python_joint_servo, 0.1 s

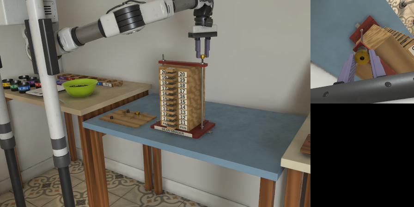R joints 81 105 -88 65 103 -99 -67, 662 -459 345, -1 0 -100, -80 61 1, 29. Torso joints 671. Base. Camera -507 -945 535, 81 50 -30, 52 -85 -4
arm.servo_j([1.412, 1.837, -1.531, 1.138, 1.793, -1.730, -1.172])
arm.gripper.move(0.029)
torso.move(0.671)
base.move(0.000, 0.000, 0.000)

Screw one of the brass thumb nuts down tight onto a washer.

arm.servo_j([1.416, 1.830, -1.532, 1.149, 1.788, -1.723, -1.167])
arm.gripper.move(0.000)
